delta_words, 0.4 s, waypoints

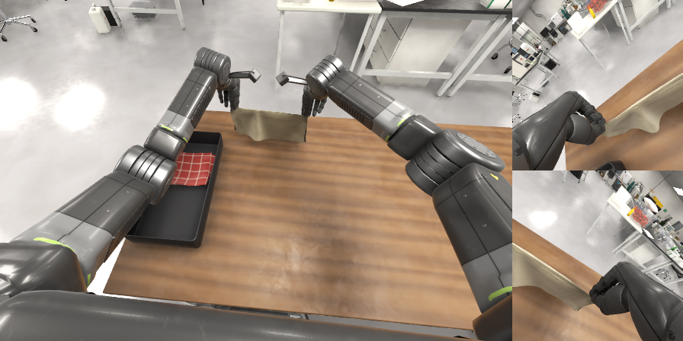R 165 491 583, 0 100 0, 15 0 99, 0, tips 14 43 123, 22 50 126, 4 50 125, -13 47 122, -27 49 109. L -75 491 621, 0 100 -1, -15 -1 -99, 0, tips 16 -41 124, 22 -53 126, 6 -50 126, -13 -47 122, -28 -49 109. Base. Head 6 54. Camera 650, 0 82 58, 100 0 0

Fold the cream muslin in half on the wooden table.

R right 1 down 1 away 4 ccw 7t506536478i496476488m501489494r500501500l500501500 L near 27 ccw 7t505461477i497527487m499514492r500500500l500500500 B500500500
